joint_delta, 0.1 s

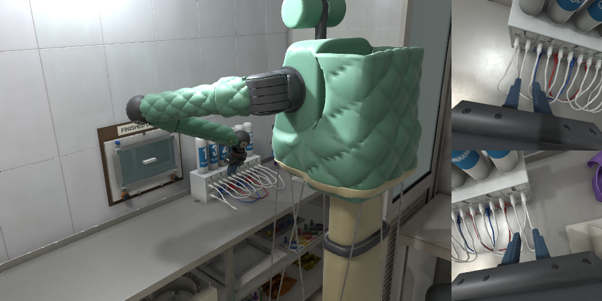R joints 85 69 -121 124 -140 50 -108, 619 -357 194, 40 7 -91, 9 -100 -4, 24. L joints 82 25 -119 122 -139 75 -63, 587 -12 193, 41 0 -91, 8 -100 4, 23. Torso joints 925. Base. Camera -764 1078 880, 75 -59 -31, -63 -78 -4

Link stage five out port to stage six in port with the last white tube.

R507519497519500519488500 L513531488538500515496500 B500500500
